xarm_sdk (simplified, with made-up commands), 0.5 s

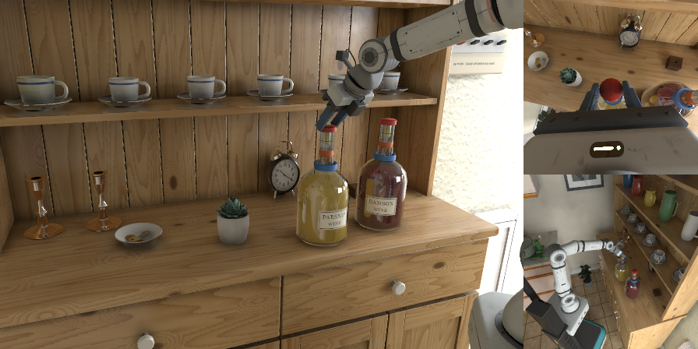R 518 -294 310, 52 -38 -77, -59 -81 0, 42. Base. Camera 340 780 521, 30 -90 -31, -95 -31 1
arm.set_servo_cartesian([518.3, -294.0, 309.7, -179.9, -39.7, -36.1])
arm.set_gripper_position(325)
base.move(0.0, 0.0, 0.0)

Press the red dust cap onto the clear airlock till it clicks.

arm.set_servo_cartesian([519.2, -294.3, 298.2, -180.4, -38.6, -35.8])
arm.set_gripper_position(253)
